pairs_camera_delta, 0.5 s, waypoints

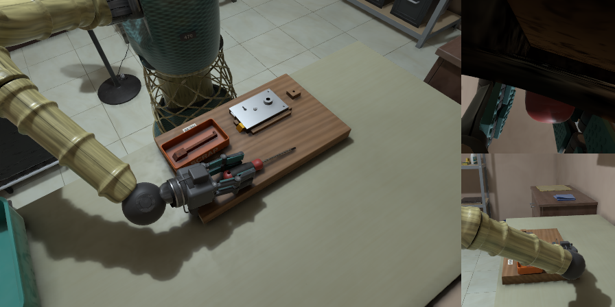R 25 38 672, 87 -28 40, -47 -70 54, 42. Base. Camera 640, -6 -57 -82

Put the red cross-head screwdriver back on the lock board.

position x=+0 y=-6 z=-8 rotation rx=-0.1 ry=-0.2 rz=+0.1 grip=+14 | base forward=+0 left=+0 turn_left=+0.0
